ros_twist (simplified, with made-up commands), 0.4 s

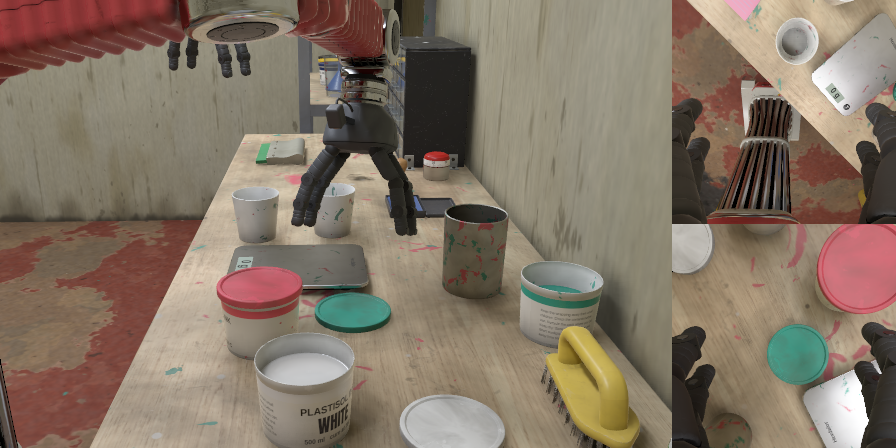R 432 -471 153, -29 -16 -94, -34 94 -6, 126, tips 18 -72 147, 18 71 147, -18 71 147, -18 -71 147. L 497 -87 318, 0 0 -100, 0 -100 0, 126, tips 18 74 147, 18 -74 147, -18 -74 147, -18 74 147. Camera -166 -1009 436, 68 65 -34, 69 -73 0

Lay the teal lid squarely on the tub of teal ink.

right_twist: {linear: {x: 0.026, y: 0.036, z: -0.152}, angular: {x: -0.06, y: 0.43, z: 0.37}}
right_gripper: {position: 0.126}
right_thumb: {thumb_x: 0.000, thumb_y: 0.000, thumb_z: 0.000}
right_index: {index_x: 0.000, index_y: 0.000, index_z: 0.000}
right_middle: {middle_x: 0.000, middle_y: 0.000, middle_z: 0.000}
right_ring: {ring_x: 0.000, ring_y: 0.000, ring_z: 0.000}
left_twist: {linear: {x: 0.000, y: 0.000, z: 0.000}, angular: {x: 0.00, y: 0.00, z: 0.00}}
left_gripper: {position: 0.126}
left_thumb: {thumb_x: 0.000, thumb_y: 0.000, thumb_z: 0.000}
left_index: {index_x: 0.000, index_y: 0.000, index_z: 0.000}
left_middle: {middle_x: 0.000, middle_y: 0.000, middle_z: 0.000}
left_ring: {ring_x: 0.000, ring_y: 0.000, ring_z: 0.000}
